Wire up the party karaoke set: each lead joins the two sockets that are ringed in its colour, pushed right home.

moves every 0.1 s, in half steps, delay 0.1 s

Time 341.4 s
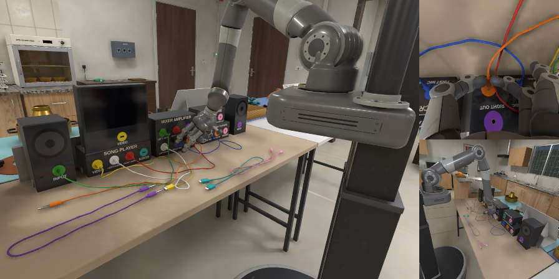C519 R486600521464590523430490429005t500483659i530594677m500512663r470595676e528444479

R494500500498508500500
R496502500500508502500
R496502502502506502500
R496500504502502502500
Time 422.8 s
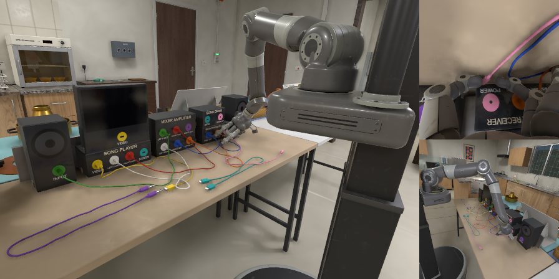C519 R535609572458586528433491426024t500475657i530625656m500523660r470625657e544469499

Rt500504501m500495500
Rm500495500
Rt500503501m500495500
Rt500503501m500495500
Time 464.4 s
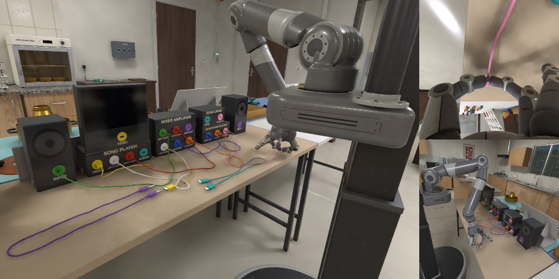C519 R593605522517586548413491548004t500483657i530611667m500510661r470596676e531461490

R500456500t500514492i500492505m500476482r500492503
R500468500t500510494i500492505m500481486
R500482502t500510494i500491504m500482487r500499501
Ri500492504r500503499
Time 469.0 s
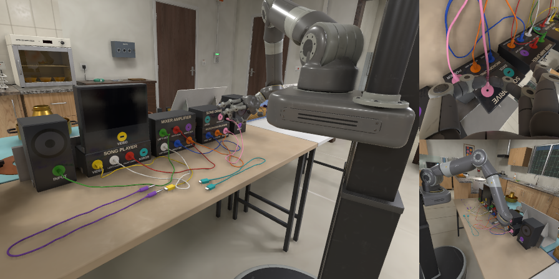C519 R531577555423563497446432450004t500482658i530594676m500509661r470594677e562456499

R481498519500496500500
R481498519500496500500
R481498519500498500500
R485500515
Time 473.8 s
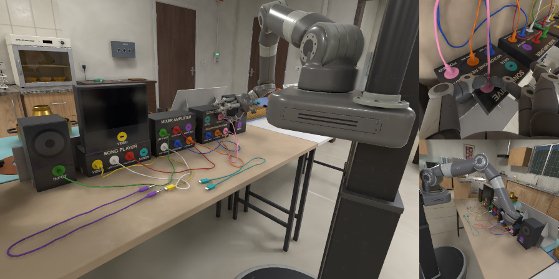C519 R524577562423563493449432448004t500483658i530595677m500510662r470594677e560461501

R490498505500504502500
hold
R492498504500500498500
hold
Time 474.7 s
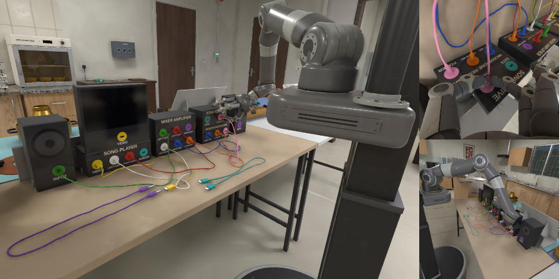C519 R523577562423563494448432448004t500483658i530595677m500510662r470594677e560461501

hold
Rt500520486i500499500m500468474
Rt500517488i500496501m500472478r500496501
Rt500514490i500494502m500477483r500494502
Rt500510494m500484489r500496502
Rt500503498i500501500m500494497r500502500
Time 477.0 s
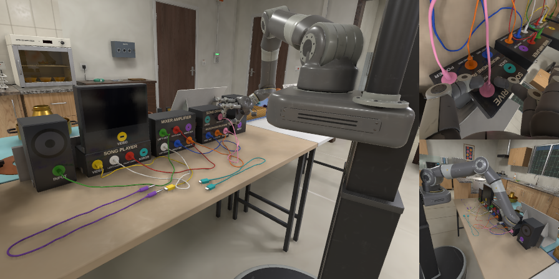C519 R523579561419558488454426450018t500478658i530624657m500520660r470625657e564466503

hold
hold
R498500500500502500500
Rt500504500m500495500
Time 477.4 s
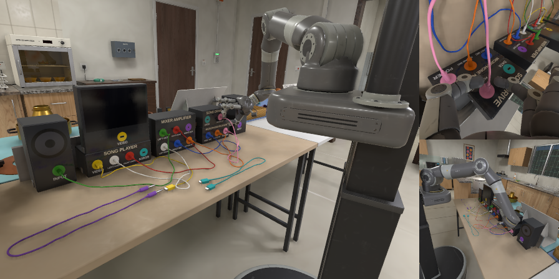C519 R523579561419558487455426450018t500478658i530625657m500520660r470625657e564467503

R498498500500502502500t500505500
Rm500495500
R500500500500500500500t500504500m500495500
Rt500503500m500495500
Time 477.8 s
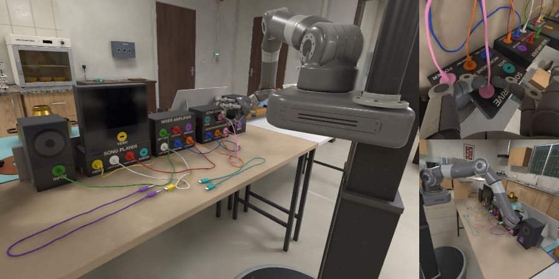C519 R523579561419557488455425451009t500482658i530625657m500515660r470625657e564467503

Rt500504500m500495500
Rt500504500m500495500
Rt500503498i500499501m500493496r500499501
Rt500511493i500494505m500482488r500494505
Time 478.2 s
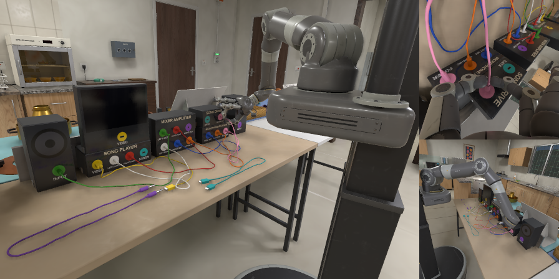C519 R523579561419557488455426451002t500485659i530625657m500511661r470625657e564467503

Rt500518488i500493506m500472479r500493506
Rt500519487i500492506m500469477r500492506
R498498502t500519488i500492506m500470477r500492506
R494498502t500519488i500492506m500470477r500492506
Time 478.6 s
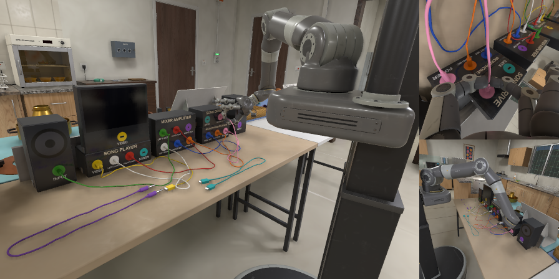C519 R522579561419557488455426451000t500487656i530617663m500508659r470617663e564467503

R492496504t500520487i500492505m500469476r500492505
R490496507i500492505r500492505
R488496509i500492505r500492505
R487498511i500492505r500492505
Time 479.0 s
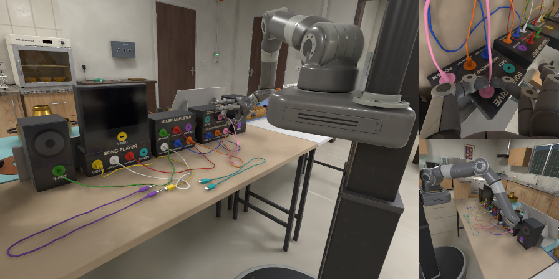C519 R522579561419557488455426451000t500488656i530607670m500509659r470607670e564467503

R487498511t500519488i500492505r500492505
R485500513
R481500513
R479498513
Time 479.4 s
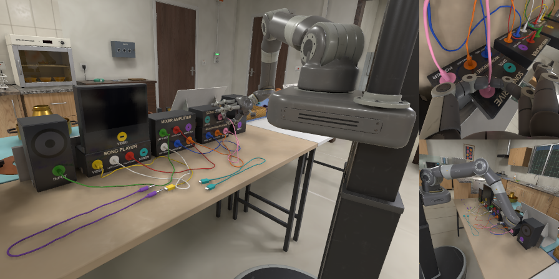C519 R522579561419557488455426451000t500488655i530599675m500508658r470598675e564468504

R479496511
R481494511
R477494513
R475492515
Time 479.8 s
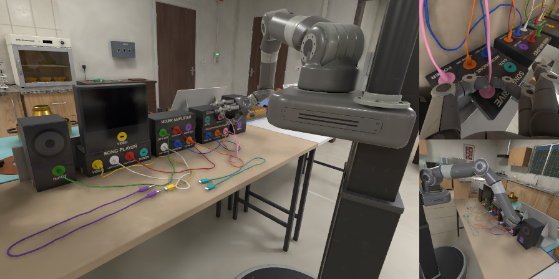C519 R521579562419557488455425451000t500488655i530598675m500508658r470598676e563468504

R475494515
R475496517
R477494517
hold
R477492517
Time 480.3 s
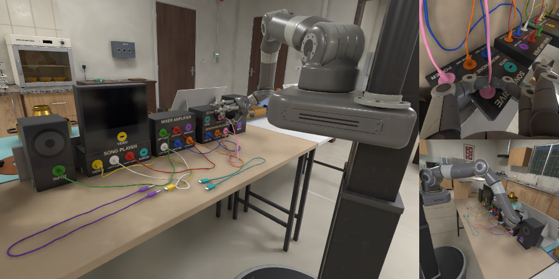C519 R521580562419557488454425451000t500488655i530598676m500508658r470598676e563468504

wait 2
R483494511
R488496507
R494498502
R498500498
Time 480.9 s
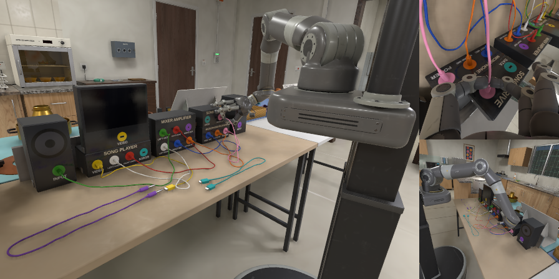C519 R521580562419557489455425451000t500488655i530598676m500508658r470598676e564468504

R500500498
R502500496
hold
R502500498
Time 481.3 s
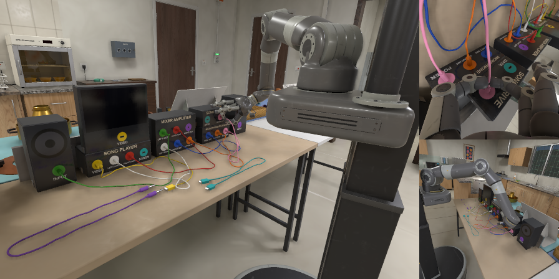C519 R521580561419557488455426451000t500488656i530598676m500508658r470598676e564468504

hold
hold
R500500498t500516490i500502498m500472480r500503498
R500498500t500504496i500513492m500489491r500512493
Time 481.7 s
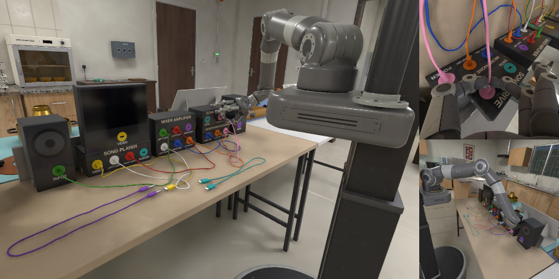C519 R521580561419557488455426451000t500488656i530598675m500508658r470598676e564468504

R510492497t500490501i500520487m500509500r500523485
R524486493t500485503i500523484m500517501r500520486
R545476475t500485503i500515489m500519502r500515488
R558466459t500491501i500508493m500512502
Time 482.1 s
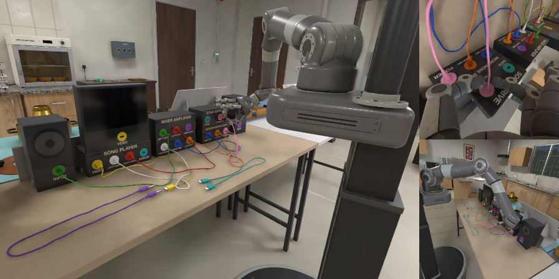C519 R525578560419557488455426451018t500478657i530620661m500519659r470619662e565466503

R561466442t500497500m500504501
R560468436i500501499
R560468432i500503497m500499500
R558466429i500503497
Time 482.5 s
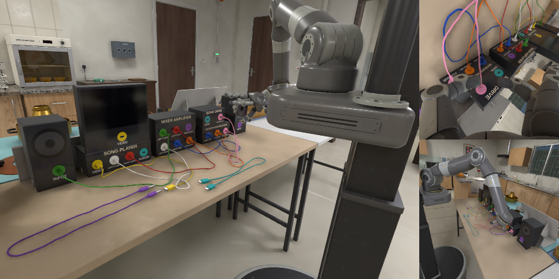C519 R538570548419557489454426451031t500472658i530621660m500526660r470624657e569455500

R556464429i500504496
R550464433i500503497
R539464446
R528468460
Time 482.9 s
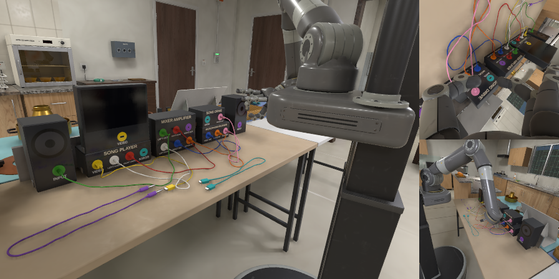C519 R550562532419557489454426451031t500472658i530620661m500526660r470625657e573443494

R515476479i500503497
R506484494
Ri500503497
Ri500503497
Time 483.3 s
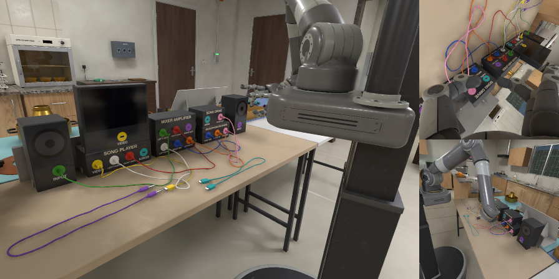C519 R553557529419557488455426451031t500472658i530619662m500526660r470625657e574438490

R500500498i500506494
hold
B499500500
B490500500
B475500500
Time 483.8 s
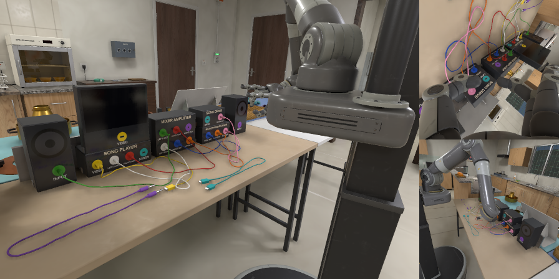C519 R553557528419557488455426451031t500472658i530619662m500526660r470625657e575438490

B461500500
B454500499
B457500499
B467500499
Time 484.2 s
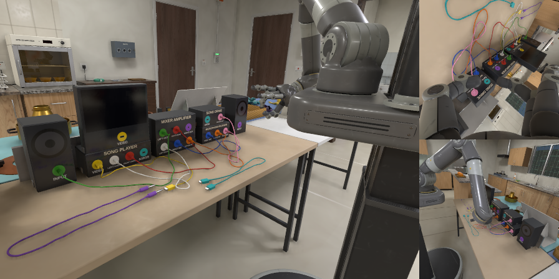C519 R564557522419557488455426451031t500472658i530619662m500526660r470625657e588438483

B483500499
B497500495
B505500484
B507500470
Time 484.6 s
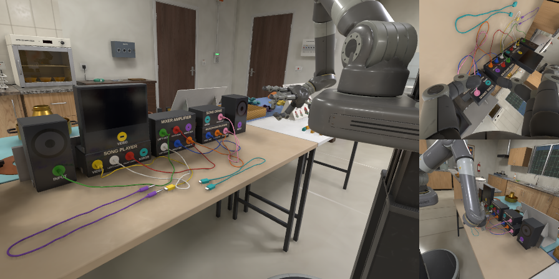C519 R575557516419557489455426451031t500472658i530619662m500526660r470625657e596438478

R504500500 B509500457
R506500500 B511500445
B514499437
B515499431
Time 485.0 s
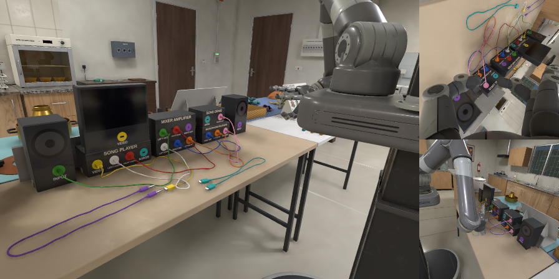C519 R588557522418557499449426457031t500472658i530619662m500526660r470625657e604438481

B515499429
B515499430
B514499434
B512499441
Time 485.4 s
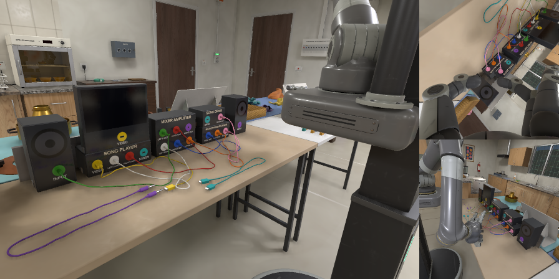C519 R612557527420557516441426469031t500472658i530619662m500526660r470625657e619438485

B510499450
R500498500 B508500462
B505500476
B502500489
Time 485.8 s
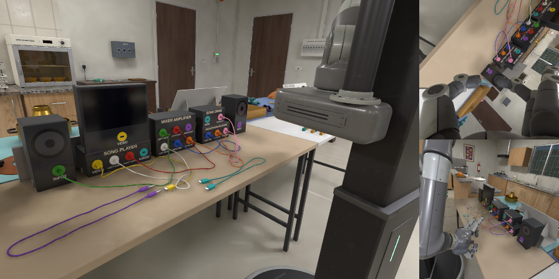C519 R629557528423557529437425479031t500472658i530619662m500526660r470625657e629438485

R496500500
hold
hold
hold
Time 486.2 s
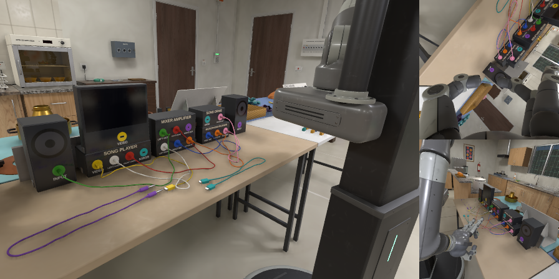C519 R631557528424557530436426480031t500472658i530619662m500526660r470625657e631438485

hold
R500496500
R500484500e500484500
R500468500e500468500
R500456500e500456498
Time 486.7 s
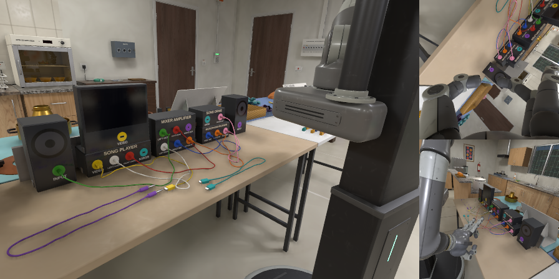C519 R631556528424557530436426480030t500472658i530619662m500526660r470625657e630436485

R500450500e498452496
R500452500e498456498
R498460498e500460500
R500468500e502466504
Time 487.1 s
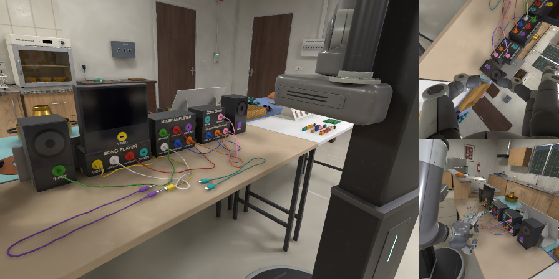C519 R631546528424557530436426480030t500472658i530619662m500526660r470625657e630426484

R500480500e504476506
hold
hold
hold
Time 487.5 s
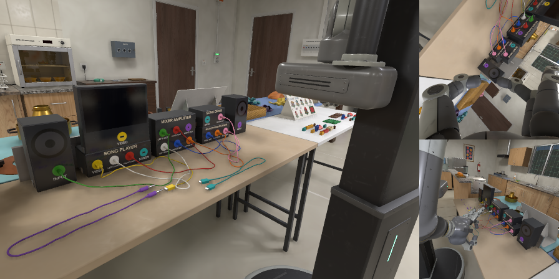C519 R631541528424557530436426480030t500472658i530619662m500526660r470625657e631421485

hold
hold
hold
R496500502
R490500505500498500500
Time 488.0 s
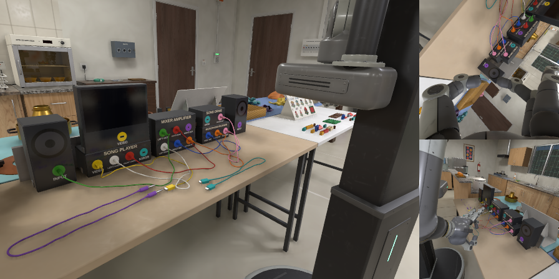C519 R631541528424557530436426480030t500472658i530619662m500526660r470625657e631421485

R482502509502496500500
R473504512502496498500
R465506514502496498500
R459506516502494498500
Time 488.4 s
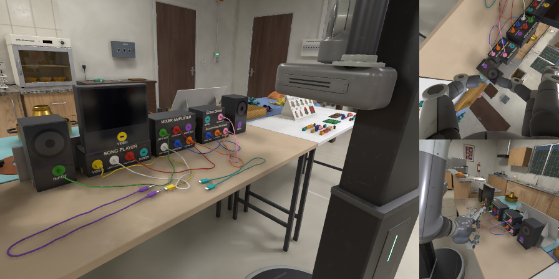C519 R627541530423557529436426478030t500472658i530619662m500526660r470625657e629421486

R453508517502492498500
R445508517502490496500
R437510518504490496500
R429510518504490496500
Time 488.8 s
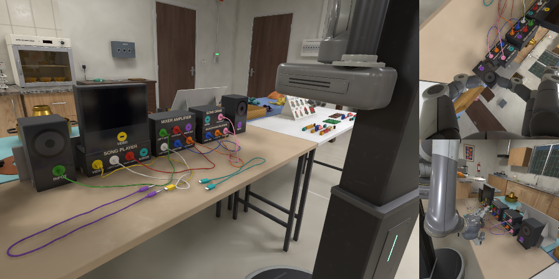C519 R617543534423558525436428473030t500472658i530619662m500526660r470625657e622420488

R423512516504488496500
R417512515504486496500
R408514511504486496500
R404516506504486496500
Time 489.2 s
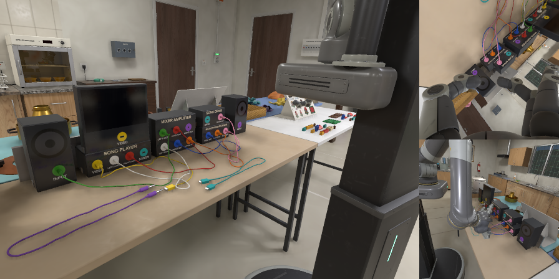C519 R599546537423560520437431465030t500472658i530619662m500526660r470625657e613420491

R400516500506484496500
R396516496506482494500
R391516488504482494500
R389518482506480494500e428496502
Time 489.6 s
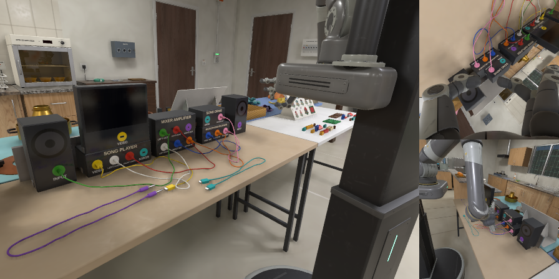C519 R577550538423562512440434455030t500472658i530619662m500526660r470625657e600419493

R388518474506480494500e426498498
R388518468506480492500
R390518462508478492500
R391520454510476491500
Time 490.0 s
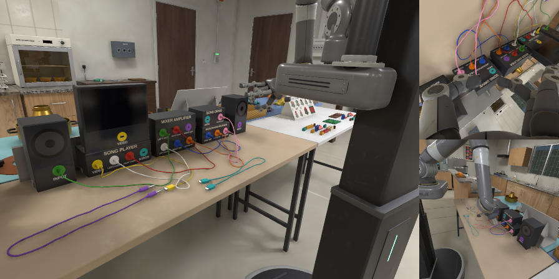C519 R552554532425566503444440443030t500472658i530619662m500526660r470625657e585419493

R395520448512476491500
R399520444514474491500
R406518439515474489500
R412518433517474489500
